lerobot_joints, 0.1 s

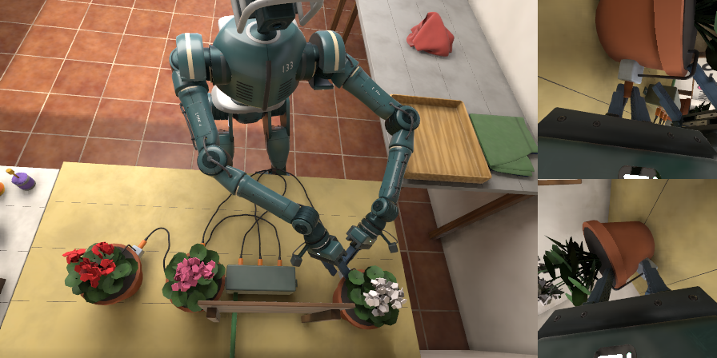R joints 74 -6 -73 47 -131 39 -69, 689 139 106, 66 48 -58, -47 -35 -81, 51. L joints 78 44 -93 73 116 -28 26, 652 181 51, 53 -59 -60, 6 -69 72, 13. Torso joints 327. Base. Camera 778 -195 966, -43 19 -88, 18 98 12
{"right_j1.pos": 74.2, "right_j2.pos": -5.9, "right_j3.pos": -73.5, "right_j4.pos": 46.5, "right_j5.pos": -130.9, "right_j6.pos": 39.5, "right_j7.pos": -69.0, "right_grip.pos": 46, "left_j1.pos": 77.5, "left_j2.pos": 44.3, "left_j3.pos": -93.3, "left_j4.pos": 73.2, "left_j5.pos": 116.4, "left_j6.pos": -28.2, "left_j7.pos": 25.8, "left_grip.pos": 12, "t1.pos": 326.7, "forward.pos": 0.0, "left.pos": 0.0, "turn_left.pos": 0.0}

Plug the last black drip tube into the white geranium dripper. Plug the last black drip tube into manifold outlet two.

{"right_j1.pos": 73.9, "right_j2.pos": -6.7, "right_j3.pos": -73.7, "right_j4.pos": 44.9, "right_j5.pos": -129.2, "right_j6.pos": 40.2, "right_j7.pos": -70.8, "right_grip.pos": 44, "left_j1.pos": 77.0, "left_j2.pos": 43.2, "left_j3.pos": -92.5, "left_j4.pos": 71.1, "left_j5.pos": 116.7, "left_j6.pos": -27.7, "left_j7.pos": 24.7, "left_grip.pos": 0, "t1.pos": 326.2, "forward.pos": 0.0, "left.pos": -0.1, "turn_left.pos": 0.0}
